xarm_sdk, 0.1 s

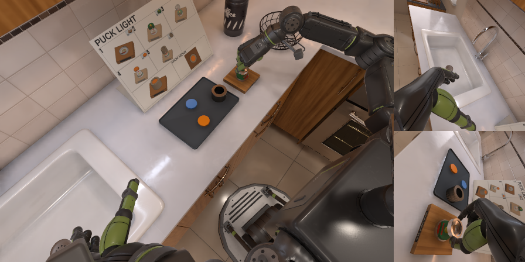R 539 -205 73, 35 -3 -94, 11 99 1, 25, tips 14 18 124, 15 73 125, 6 44 64, -10 42 57, -22 42 52. L 304 374 351, 80 -19 -56, 0 -95 32, 96, tips 15 12 123, 21 -106 124, 4 -106 125, -13 -107 122, -28 -104 102. Base. Camera 183 267 684, 38 -24 -90, -62 -78 -5
right.set_servo_cartesian([539.2, -205.2, 72.8, 179.4, 20.5, 173.6])
right.set_gripper_position(223)
right.move_thumb(14.3, 18.5, 124.1)
right.move_index(15.1, 72.8, 125.4)
right.move_middle(6.5, 44.5, 64.0)
right.move_ring(-9.9, 42.2, 57.2)
right.move_little(-22.0, 41.5, 51.8)
left.set_servo_cartesian([304.4, 374.4, 350.6, 150.8, -49.7, 22.8])
left.set_gripper_position(850)
left.move_thumb(15.0, 12.0, 123.1)
left.move_index(21.1, -105.6, 124.2)
left.move_middle(4.0, -106.2, 125.3)
left.move_ring(-12.6, -106.9, 121.5)
left.move_little(-28.1, -104.4, 102.2)
base.move(0.0, 0.0, 0.0)

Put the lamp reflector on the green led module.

right.set_servo_cartesian([540.4, -209.6, 66.0, 179.7, 20.5, 173.6])
right.set_gripper_position(89)
right.move_thumb(14.4, 23.4, 124.0)
right.move_index(15.1, 67.5, 125.2)
right.move_middle(6.5, 44.5, 65.3)
right.move_ring(-9.9, 42.2, 58.3)
right.move_little(-20.9, 40.9, 52.4)
left.set_servo_cartesian([304.3, 374.7, 350.5, 150.8, -49.7, 22.8])
